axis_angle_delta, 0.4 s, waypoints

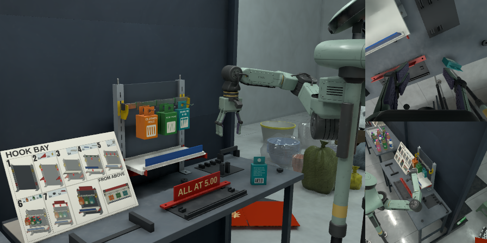R 620 76 234, 2 1 -100, -41 -91 -1, 78. Base. Camera -335 1268 575, 71 -68 -19, -69 -72 0

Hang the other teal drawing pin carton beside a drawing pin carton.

position: -8.5 -10.3 -9.6; rotation: -0.01 0.05 -1.00 19.1
